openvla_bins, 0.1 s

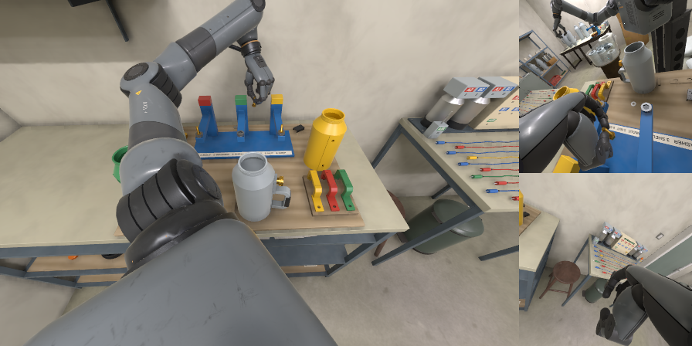R 637 151 128, 0 65 76, 48 -67 57, 7, tips 17 30 107, 25 63 109, 6 44 75, -13 40 66. L -13 -248 615, -13 65 75, -70 -60 40, 0, tips 17 -36 107, 25 -54 108, 6 -44 65, -13 -42 58. Base. Head 53 50. Camera 531, 0 -64 -76

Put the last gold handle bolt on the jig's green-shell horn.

128 128 128 128 128 128 18 128 128 128 128 128 128 128 128 128 128 128 128 124 135 124 126 138 137 1 128 128 128 128 128 128 128 128 128 128 128 128 128 128 128 128 128
